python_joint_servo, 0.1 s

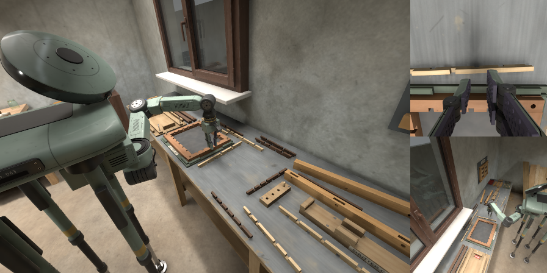R joints -74 108 79 118 69 91 43, 625 82 101, 0 1 -100, -100 -1 0, 22. Torso joints 564. Base. Camera 187 -646 672, 41 75 -52, 83 -54 -12
arm.servo_j([-1.290, 1.887, 1.375, 2.065, 1.206, 1.596, 0.754])
arm.gripper.move(0.022)
torso.move(0.564)
base.move(0.000, 0.000, 0.000)

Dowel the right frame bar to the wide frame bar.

arm.servo_j([-1.135, 1.911, 1.400, 2.034, 1.193, 1.569, 0.636])
